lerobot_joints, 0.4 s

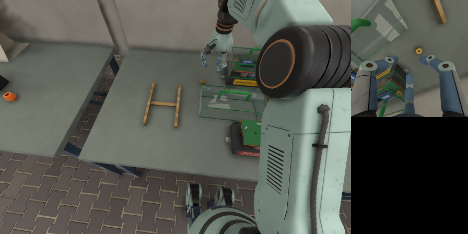R joints -11 33 57 -2 80 -15, 581 109 995, -1 -1 -100, 90 44 -2, 50, tips 0 -36 147, 28 16 147, -27 15 147. Torso joints 184. Base. Camera 45 218 1417, 50 6 -86, 12 -99 0
{"j1.pos": -11.0, "j2.pos": 32.9, "j3.pos": 57.4, "j4.pos": -2.4, "j5.pos": 80.0, "j6.pos": -14.8, "grip.pos": 35, "thumb_x.pos": 0.0, "thumb_y.pos": -36.0, "thumb_z.pos": 146.9, "index_x.pos": 27.9, "index_y.pos": 16.0, "index_z.pos": 146.9, "middle_x.pos": -26.7, "middle_y.pos": 15.4, "middle_z.pos": 146.9, "t1.pos": 183.5, "forward.pos": 0.0, "left.pos": 0.0, "turn_left.pos": 0.0}

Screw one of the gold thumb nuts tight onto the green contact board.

{"j1.pos": -12.5, "j2.pos": 44.0, "j3.pos": 48.7, "j4.pos": -2.6, "j5.pos": 77.1, "j6.pos": -17.2, "grip.pos": 28, "thumb_x.pos": 0.0, "thumb_y.pos": -29.6, "thumb_z.pos": 146.3, "index_x.pos": 23.6, "index_y.pos": 13.6, "index_z.pos": 145.9, "middle_x.pos": -23.5, "middle_y.pos": 13.7, "middle_z.pos": 145.9, "t1.pos": 183.5, "forward.pos": 0.0, "left.pos": 0.0, "turn_left.pos": 0.0}
